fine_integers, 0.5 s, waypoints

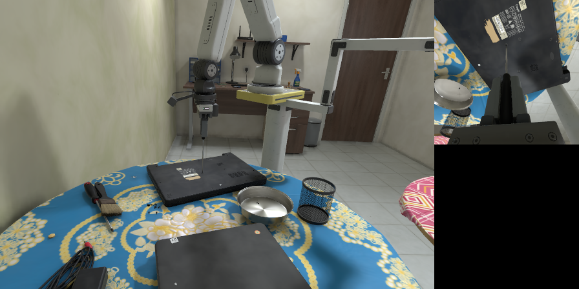R 414 -12 171, 0 0 -100, -58 -82 0, 11. Camera 924 524 401, -69 -64 -34, -69 72 4
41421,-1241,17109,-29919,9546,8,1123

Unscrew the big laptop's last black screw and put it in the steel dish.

41597,-1145,17181,-22584,21817,6,0
